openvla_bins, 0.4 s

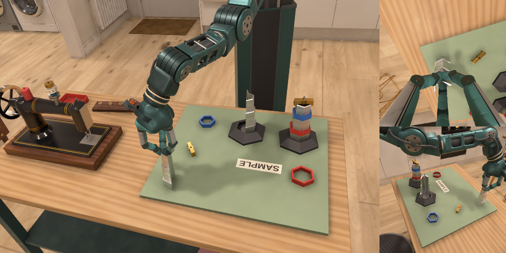R -74 61 841, 11 76 64, 89 -36 27, 0, tips 0 -6 152, 5 3 151, -9 5 153. Base. Camera 713, -11 -76 -64

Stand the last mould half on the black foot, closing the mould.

143 100 127 128 132 131 41 128 128 128 128 128 128 128 128 128 128 128 128
